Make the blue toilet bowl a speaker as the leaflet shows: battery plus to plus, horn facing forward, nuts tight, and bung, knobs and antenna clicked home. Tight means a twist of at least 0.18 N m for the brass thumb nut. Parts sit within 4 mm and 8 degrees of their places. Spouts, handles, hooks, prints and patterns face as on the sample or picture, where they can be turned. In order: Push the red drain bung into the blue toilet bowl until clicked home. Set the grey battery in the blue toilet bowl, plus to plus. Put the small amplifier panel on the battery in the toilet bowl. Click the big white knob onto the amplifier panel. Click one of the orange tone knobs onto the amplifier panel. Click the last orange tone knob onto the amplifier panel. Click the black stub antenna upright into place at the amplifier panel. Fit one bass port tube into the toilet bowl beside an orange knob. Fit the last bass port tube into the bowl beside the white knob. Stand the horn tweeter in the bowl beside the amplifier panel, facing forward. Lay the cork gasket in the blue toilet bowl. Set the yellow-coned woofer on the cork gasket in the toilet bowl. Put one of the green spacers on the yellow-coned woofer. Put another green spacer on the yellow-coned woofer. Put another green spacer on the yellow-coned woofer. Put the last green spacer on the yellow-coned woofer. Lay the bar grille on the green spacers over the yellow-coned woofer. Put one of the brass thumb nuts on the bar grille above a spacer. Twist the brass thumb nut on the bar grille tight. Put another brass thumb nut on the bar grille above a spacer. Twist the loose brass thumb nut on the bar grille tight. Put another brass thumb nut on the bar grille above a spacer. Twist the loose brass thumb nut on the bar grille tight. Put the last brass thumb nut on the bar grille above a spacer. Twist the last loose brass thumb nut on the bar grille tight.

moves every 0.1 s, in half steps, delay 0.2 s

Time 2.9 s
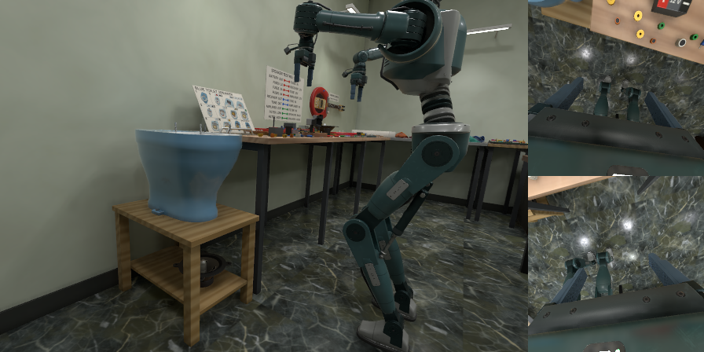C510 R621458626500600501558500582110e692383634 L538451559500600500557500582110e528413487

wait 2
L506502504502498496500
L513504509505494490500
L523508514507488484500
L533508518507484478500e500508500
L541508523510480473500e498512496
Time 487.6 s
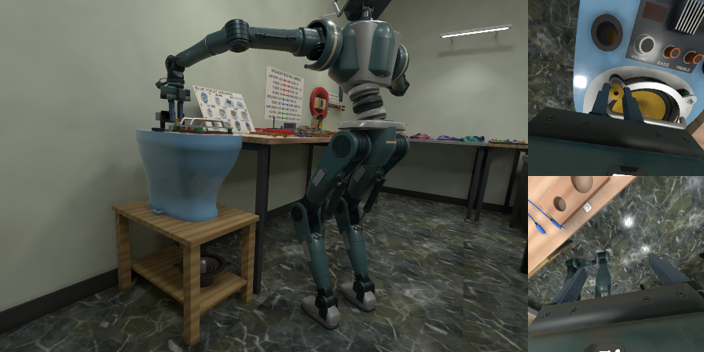C510 R618458655500600500586499551110e686435644 L406499529499600501559500581023e471426495

hold
hold
L502500502500542498500
L502500502500582500500
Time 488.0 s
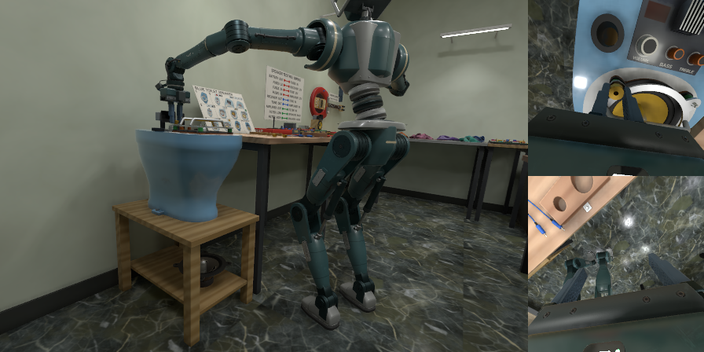C510 R618458655501600500586499551110e686435644 L406500529499600501559500581023e471426495

L502500502500600500500
L502500502500602500500
L502500502500602500500
L502500502500602500500
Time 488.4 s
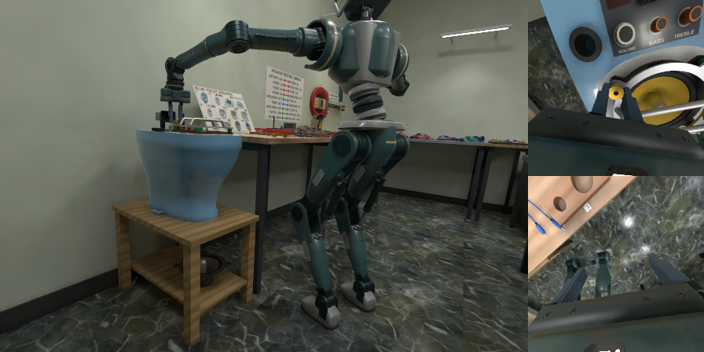C510 R618458655501600500586499551110e686435644 L406500528499600501596501527023e471426495

L504500502500600500500
L504500502500602500500
L504500502500602500500
L504500502500600500500
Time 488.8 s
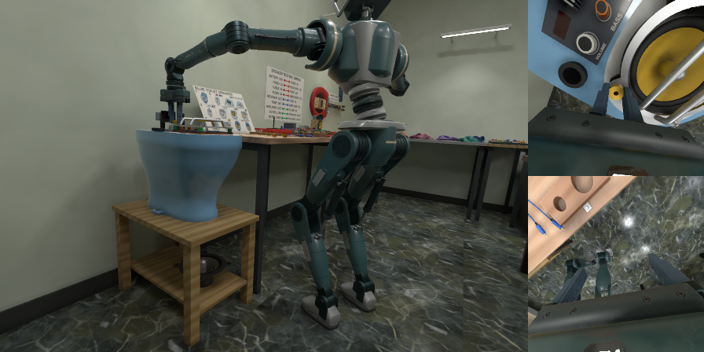C510 R618458655501600500586499551110e686435644 L406500529500600501589501454023e471427496

L504500502500600500500
L504500502500602500500
L504500502500602500500
L504500500500596500500
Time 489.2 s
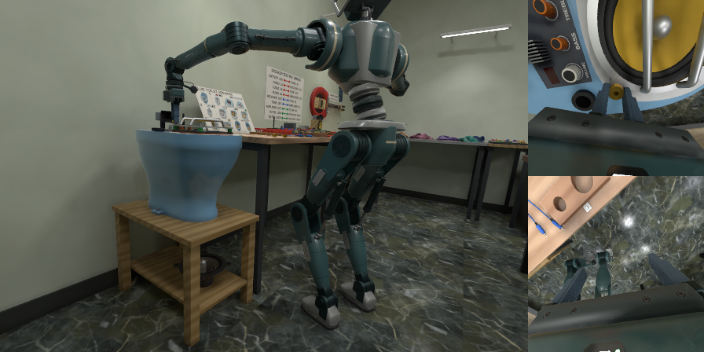C510 R618458655501600500586499551110e686435644 L406500529500600500535500406023e471427496

L504500500500560500500
L504500500500516500510
L504500500500460500500
L504500500500414500500
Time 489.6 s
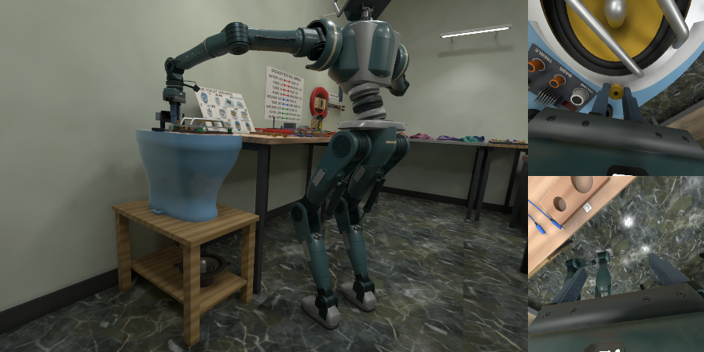C510 R618458655501600500586499551110e686435644 L406500529500600500492500400025e471427496

L500498500500392500500e500494498
L500500500500388500500
L500500500500388500500
L500500500500388500500
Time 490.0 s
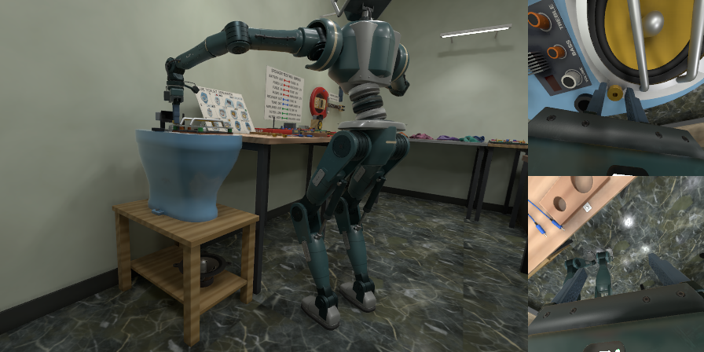C510 R618458655501600500586499551110e686435644 L406500529500600501560501420033e471426496

L498498500500388500500
L500500500500388500500
L500502500500388500500
L500500500500388500500
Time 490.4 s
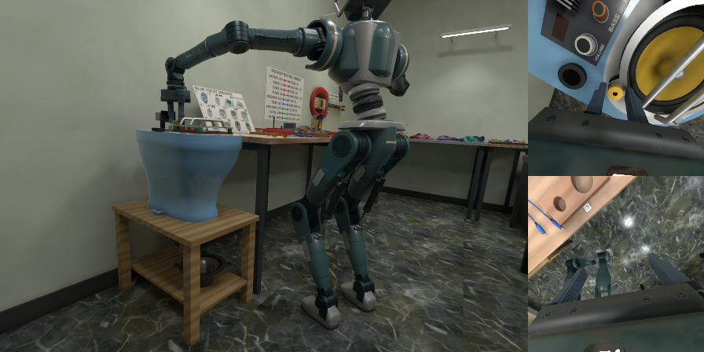C510 R618458655501600500586499551110e686435644 L406500529499600501599501490033e471427495

L500498500500388498500
L500500500500388498500
L500502500500390500500
L500500500500388500500e496492500
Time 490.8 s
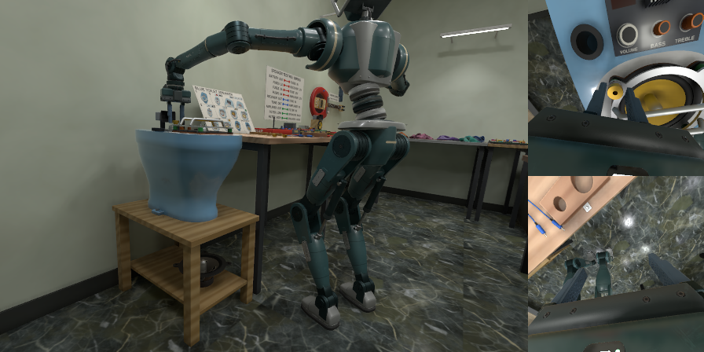C510 R618458655501600500586499551110e686435644 L406500529500600501574500567033e471427495

L500498500500388500500
L500498500500390500500
L500502498500390498500
L500500500500388498500
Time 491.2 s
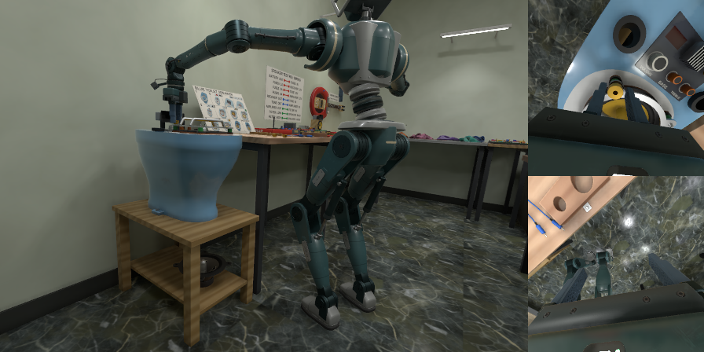C510 R618458655501600500586499551110e686435644 L406500529499600501501499600033e471426495

L500500502500388500500
L500500500500388500500
L500500498500388500500
L500500500500388500500
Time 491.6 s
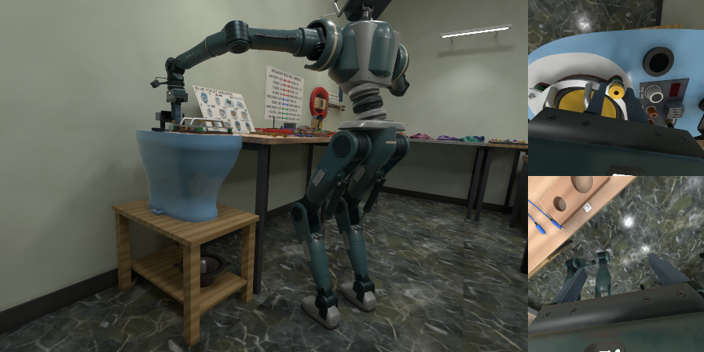C510 R618458655501600500586499551110e686435644 L406500529500600501421499561033e471426496

L500500500500388500500
L500500500500388500500
L500500500500388500500
L500500500500396500500
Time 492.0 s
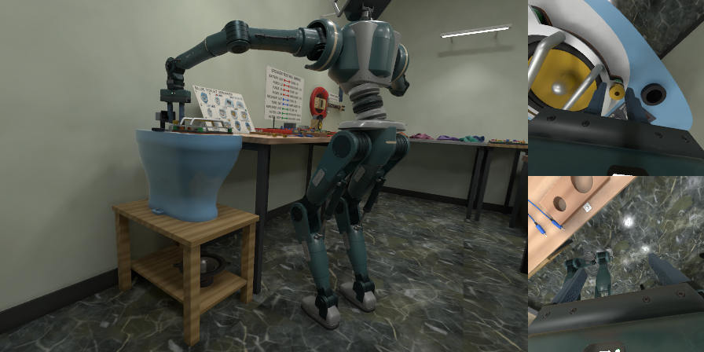C510 R618458655501600500586499551110e686435644 L406500529499600501400499492033e471426495

L500500500500436498500
L500500500500484500467
L500500500500542500500
L500500500500588500500
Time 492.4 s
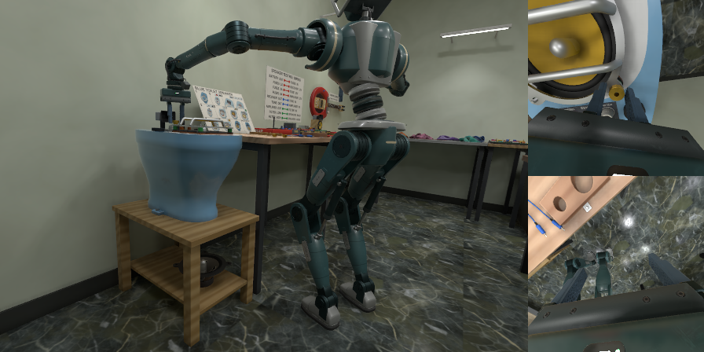C510 R618458655501600500586499551110e686435644 L406500529499600501413499451027e471427495

L502500502500608500500
L502500502500612500500
L504500502500612500500
L504500502500614500500e498494500
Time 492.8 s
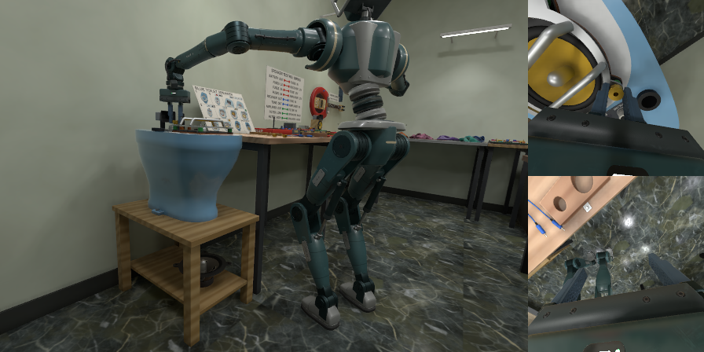C510 R618458655501600500586499551110e686435644 L406500528499600500401499516025e471427495

L504500502500614500500
L504500502500612500500
L504500502500612500500
L504500502500614498500
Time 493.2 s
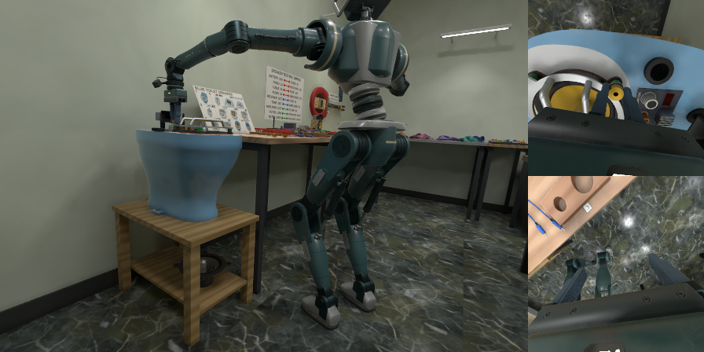C510 R618458655501600500586499551110e686435644 L406501528499600500445499584025e471426496

L506500502500614498500
L506500500500612498500
L506500500500612498500
L506500500500614500500
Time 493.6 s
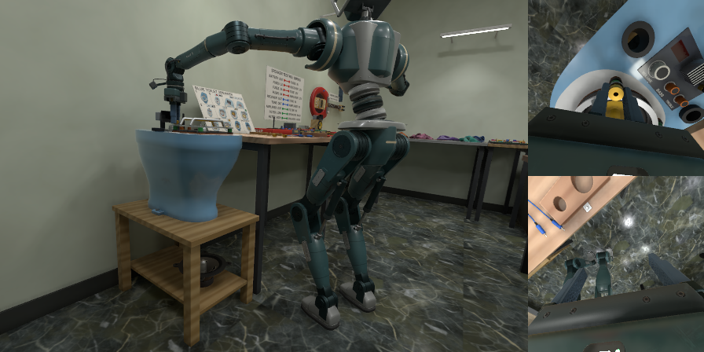C510 R618458655501600500586499551110e686435644 L406501529499600501525500597025e471427496

L504500500500614500500
L504500500500612500500
L504500498498612500500
L504500498498612500500
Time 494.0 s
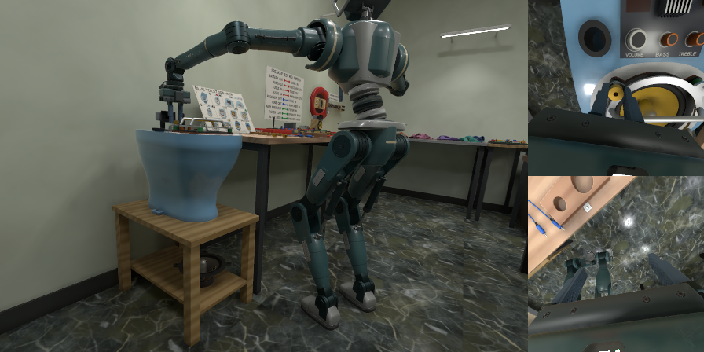C510 R618458655501600500586499551110e686435644 L406501529499600501588500547025e471427496

L504500498498612500500
L504500498500612500500e500494498
L502500498500612500500
L502500498500612500500
